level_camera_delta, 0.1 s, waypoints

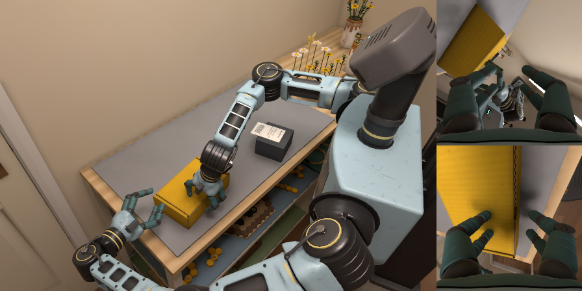R -46 768 582, -19 97 15, 77 25 -59, 59, tips 18 -36 131, 19 38 131, -19 38 131, -19 -37 131. L -187 715 528, 50 9 86, -57 -72 40, 40, tips 18 28 131, 19 -28 131, -19 -28 131, -19 27 131. Base. Camera 846, 0 69 73, 100 0 0

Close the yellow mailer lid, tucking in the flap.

R500480500500500500498t500501500i500500500m500500500r500505500 L500500500500500500500t500501500i500500500m500500500r500501500 B500500500
